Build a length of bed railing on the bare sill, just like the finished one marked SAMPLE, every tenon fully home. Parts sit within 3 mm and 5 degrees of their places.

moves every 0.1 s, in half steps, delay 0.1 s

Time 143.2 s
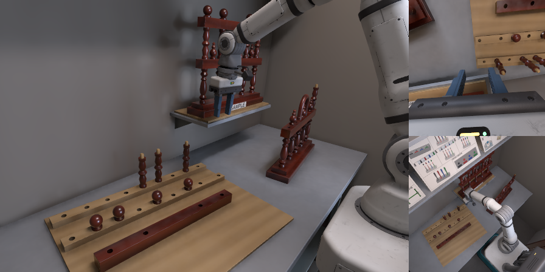C521 R515565462496600505426501433044e580465404

R380532441496500498500
R380532444496500498500
R380532444496500498500
R381530446
R380530447497500500500
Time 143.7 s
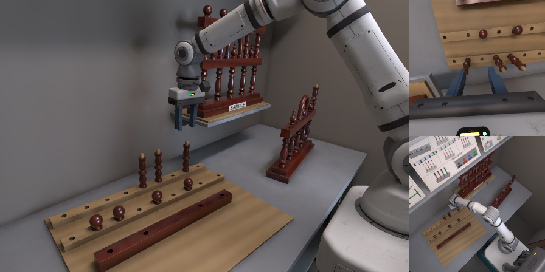C521 R484573446499600503426501433044e560476404

R384534451497500500500
R397542458496500498500
R422544468
R453542481
R478532490
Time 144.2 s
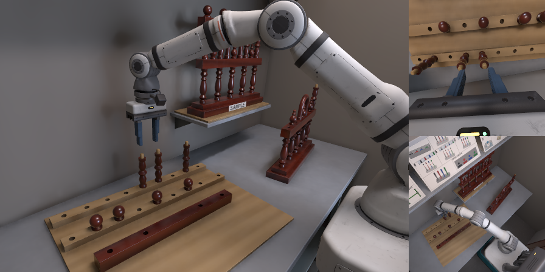C521 R457582435501600500426501433044e540495402

R493518498
hold
hold
hold
hold
R501518499
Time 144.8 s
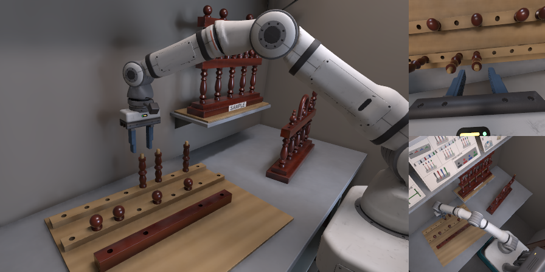C521 R454587433500600500426500433044e537498402

R501538499
R501560499
R500566500
R503556500
R501542501
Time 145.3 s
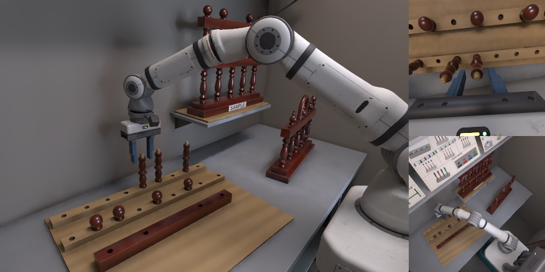C521 R454597433500600500426500433044e535502403

R500520500
hold
hold
hold
hold
R500500500500500500460
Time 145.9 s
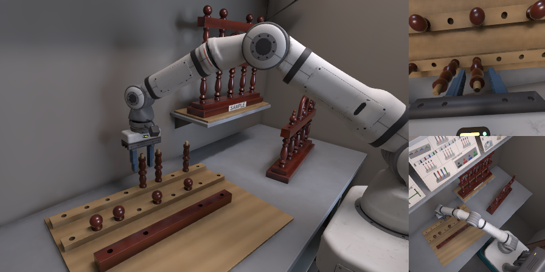C521 R454603433500600500426500433044e534504403

R500500500500500500460
R500500500500500500460
R500500500500500500460
R501500499500500500467
hold
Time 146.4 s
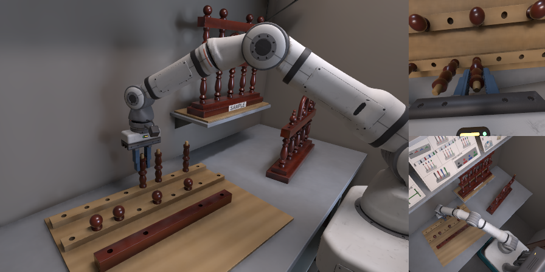C521 R454603433500600500426500433025e534504403

R500496500
R500480500
R501466501
R503472500
R500488500
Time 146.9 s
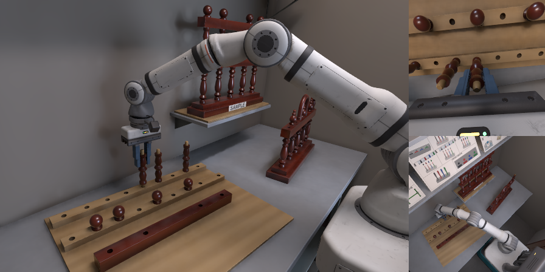C521 R455599433500600500426500433024e534503403

hold
hold
R501478499
R501456499
R500424500
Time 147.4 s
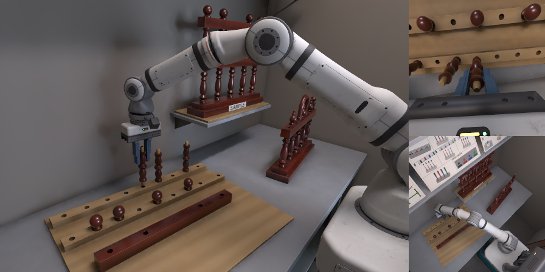C521 R454596433500600500426500433024e535502403

R503402500
R510380505
R526374508
R557386519
R586410530
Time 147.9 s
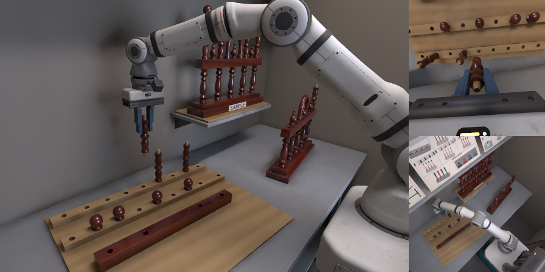C521 R458569434499600500426500433024e542492401

R610438538
R621458545
R625470546
R626472548
R626474551
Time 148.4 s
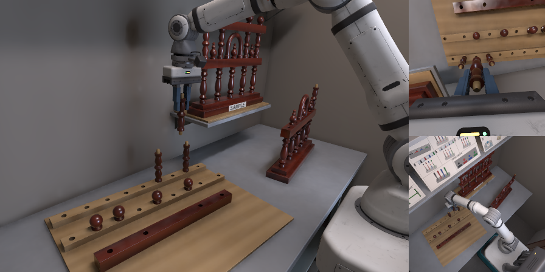C521 R487555445499600500426499433024e563473401

R623474553
R623474556
R622472557
R621472560
R620472562
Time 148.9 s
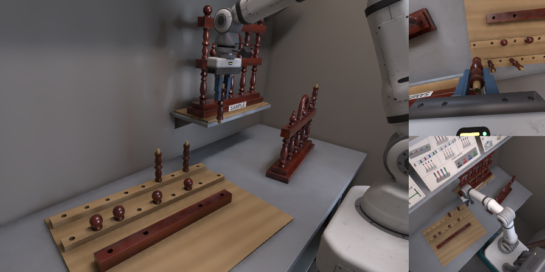C521 R518548459499600500426499433024e584462400

R618472563
R618472566
R618474569
R617474570
R614474573
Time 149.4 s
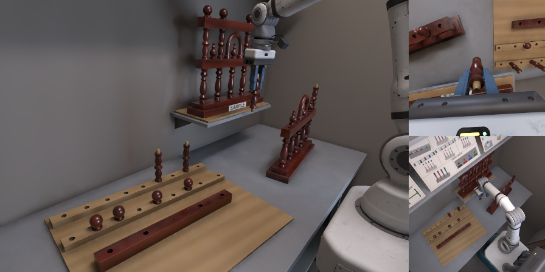C521 R549541475499600500426499433024e597458399

R612472574
R612472577
R613472578
R612474580
R609474582
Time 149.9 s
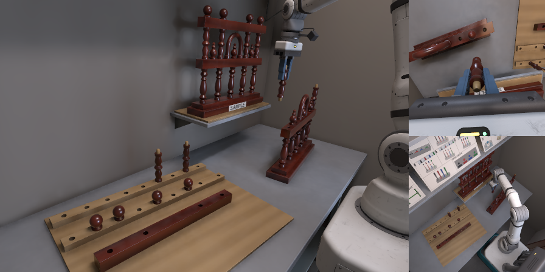C521 R577534494499600499426499433024e605459405

R607474584
R606472585
R606474585
R603480585
R596512580
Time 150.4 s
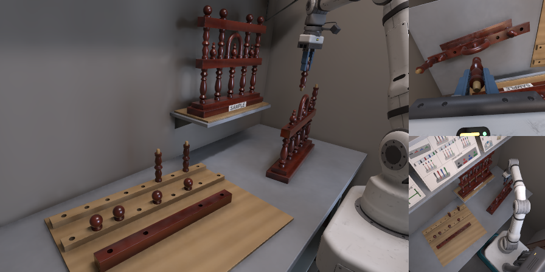C521 R605527515499600499426499433024e611465420

R581548569
R551580545
R522592521
R504580504
R500554500
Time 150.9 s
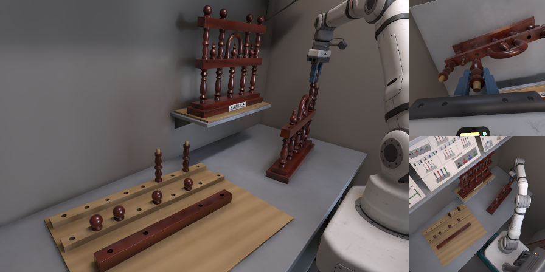C521 R619542527500600499426499433024e617474434

R500526500
hold
hold
hold
R499506501
R497514500
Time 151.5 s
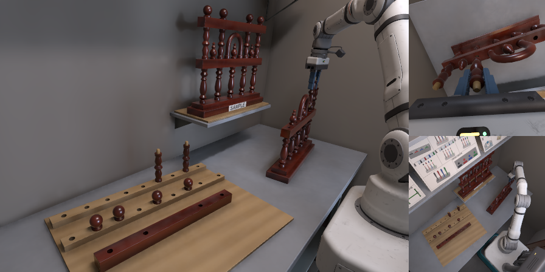C521 R619547527500600500426500433024e617475435

R497522500
R499522501
R500524500
R500524500
R500522500
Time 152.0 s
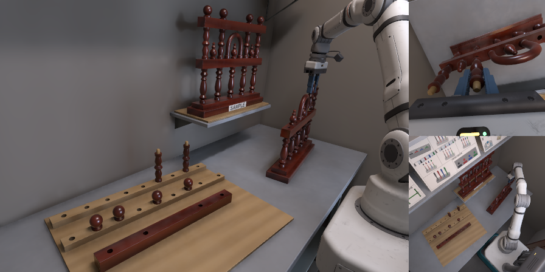C521 R619552528500600500426500433024e617475436

R500520500
R500520500
R500518500
R500510500
R500504500
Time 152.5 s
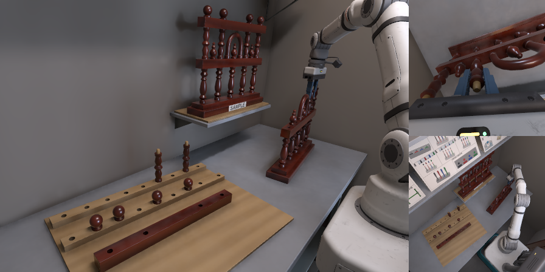C521 R619558527500600500426500433024e617476437

hold
hold
R500500500
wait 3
R500500500500500500520
hold
hold
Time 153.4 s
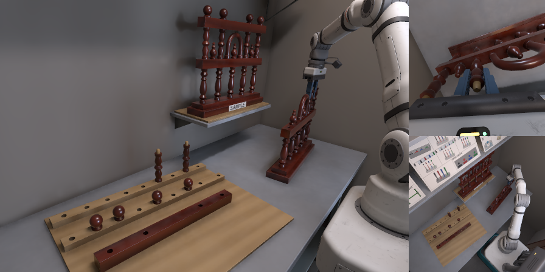C521 R619558527500600500426500433029e617476437

hold
hold
hold
R500492500
R500476500
R499454499
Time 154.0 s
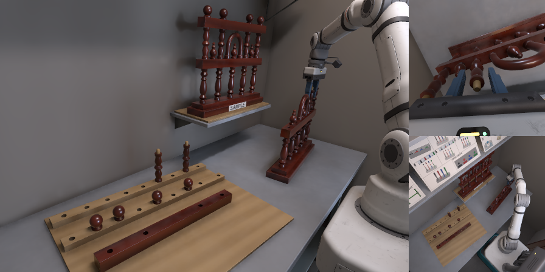C521 R619557528500600500426500433044e617476437

R497426497
R485410486
R455412465
R424436442
R401478425
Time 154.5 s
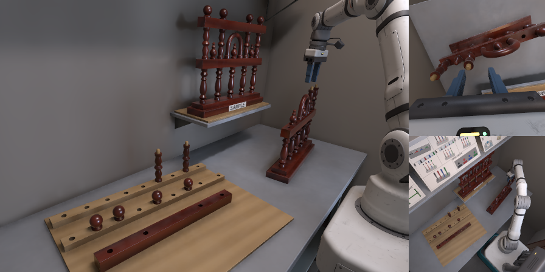C521 R613538523500600500426500433044e615472432

R394516418
R393536416
R391538418
R392540419
R392540419
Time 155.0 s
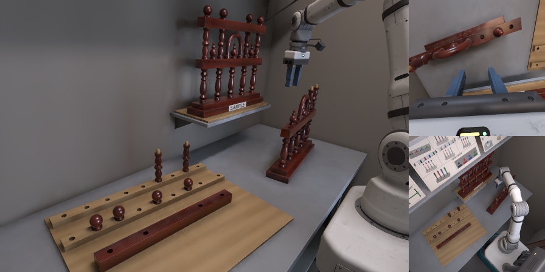C521 R585543502500600500426500433044e607463415

R392540419
R391540418
R392542419
R392540419
R392540419
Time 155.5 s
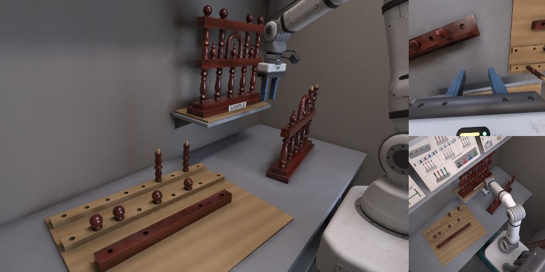C521 R558554481501600500426501433044e599460405

R391540418
R392540419
R392540419
R389540422
R386542425
